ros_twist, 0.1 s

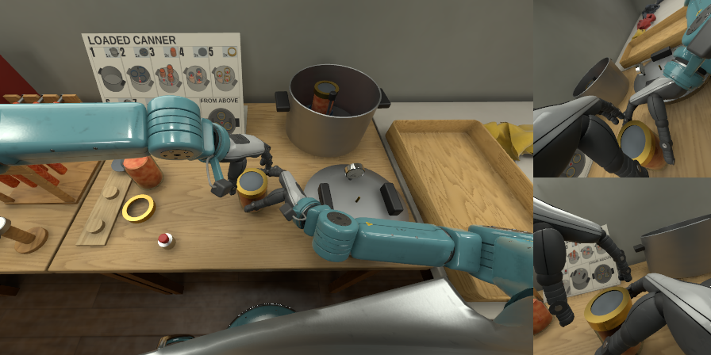R 427 -48 869, 39 77 -50, 89 -45 0, 92, tips 15 -8 124, 24 98 127, 6 101 125. L 430 -37 925, -1 1 -100, -56 83 1, 87, tips 16 4 125, 23 -98 125, 6 -98 125. Base. Camera 150 -15 1322, 55 -12 -82, -21 -98 0

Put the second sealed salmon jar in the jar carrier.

right_twist: {linear: {x: -0.003, y: -0.012, z: 0.060}, angular: {x: -0.37, y: 0.15, z: 0.26}}
right_gripper: {position: 0.092}
right_thumb: {thumb_x: 0.000, thumb_y: 0.000, thumb_z: 0.000}
right_index: {index_x: 0.000, index_y: 0.000, index_z: 0.000}
right_middle: {middle_x: 0.000, middle_y: 0.000, middle_z: 0.000}
left_twist: {linear: {x: 0.071, y: 0.143, z: 0.031}, angular: {x: -0.05, y: -0.01, z: 1.38}}
left_gripper: {position: 0.087}
left_thumb: {thumb_x: 0.000, thumb_y: 0.000, thumb_z: 0.000}
left_index: {index_x: 0.000, index_y: 0.000, index_z: 0.000}
left_middle: {middle_x: 0.000, middle_y: 0.000, middle_z: 0.000}
cmd_vel: {linear: {x: 0.000, y: 0.000}, angular: {z: 0.00}}
